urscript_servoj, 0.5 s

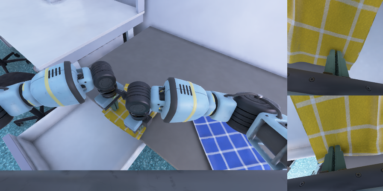R joints 91 12 -83 103 63 -96 35, 400 15 764, 0 1 -100, 80 -60 -1, 3. L joints 95 32 -82 100 69 -88 -60, 490 129 764, 1 0 -100, -80 60 -1, 4. Torso joints 376. Base. Head 0 54. Camera 198 0 1267, 58 0 -81, 0 -100 0
servoj([1.5879, 0.2080, -1.4540, 1.7973, 1.1044, -1.6745, 0.6037]) # right
rq_move(247) # right
servoj([1.6640, 0.5555, -1.4301, 1.7537, 1.1989, -1.5436, -1.0403]) # left
rq_move(247) # left
set_torso([0.376])
set_base([0.000, 0.000, 0.0000])
set_head([-0.0010, 0.9508])

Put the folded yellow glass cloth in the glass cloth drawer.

servoj([1.5714, 0.1499, -1.4585, 1.7785, 1.0905, -1.6915, 0.6831]) # right
rq_move(239) # right
servoj([1.6563, 0.6048, -1.4356, 1.7951, 1.1987, -1.5376, -1.0905]) # left
rq_move(239) # left
set_base([0.000, 0.000, 0.0003])
